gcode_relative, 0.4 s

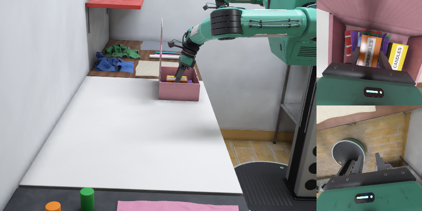R 324 -433 192, 0 0 -100, -1 -100 0, 36. L 579 35 67, 34 0 -94, -1 -100 0, 54. Base. Camera 688 1598 570, -2 -93 -38, -100 0 4

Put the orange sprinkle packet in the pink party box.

T2 G91 G1 X1.2 Y-27.4 Z-5.9 A0.0 B0.0 C0.0 S51.6
